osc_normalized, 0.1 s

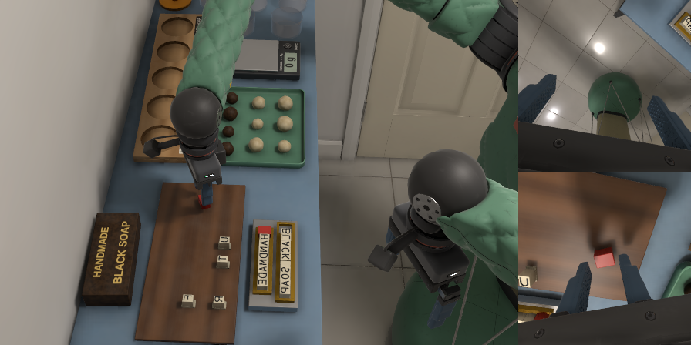R 776 -180 50, 0 0 -100, 0 -100 0, 34. L 595 241 250, 0 0 -100, 0 -100 0, 110. Camera 974 611 1038, -24 -61 -76, -93 36 1

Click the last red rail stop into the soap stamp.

[0.002, -0.001, -0.026, -0.002, 0.002, 0.009, 0.38, 0.000, 0.000, 0.000, 0.000, 0.000, 0.000, -1.00]
